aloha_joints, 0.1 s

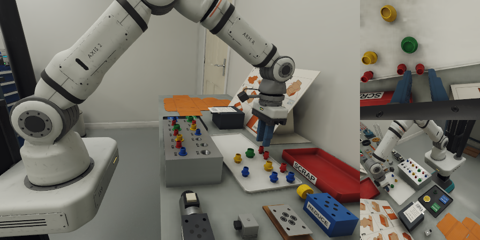R joints -5 39 85 0 56 3, 666 51 854, 0 0 -100, -4 100 0, 26. Torso joints 395. Base. Camera 350 -456 1114, 8 94 -34, 100 -8 1
[-0.084, 0.680, 1.485, 0.000, 0.979, 0.047, 0.24, 0.395, 0.000, 0.000, 0.000]

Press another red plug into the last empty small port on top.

[-0.085, 0.699, 1.502, 0.000, 0.943, 0.047, 0.24, 0.395, 0.000, 0.000, 0.000]
